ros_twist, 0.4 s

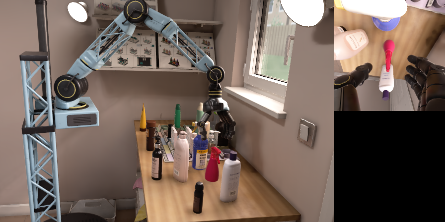R 655 -442 223, -2 -20 -98, 99 -10 0, 92, tips 0 -58 176, 30 56 178, 0 57 178, -30 56 178. Camera -28 -1454 644, 38 89 -25, 92 -38 4

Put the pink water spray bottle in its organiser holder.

twist: {linear: {x: -0.010, y: -0.010, z: -0.025}, angular: {x: 0.00, y: 0.00, z: 0.00}}
gripper: {position: 0.092}
thumb: {thumb_x: 0.000, thumb_y: 0.000, thumb_z: 0.000}
index: {index_x: 0.000, index_y: 0.000, index_z: 0.000}
middle: {middle_x: 0.000, middle_y: 0.000, middle_z: 0.000}
ring: {ring_x: 0.000, ring_y: 0.000, ring_z: 0.000}
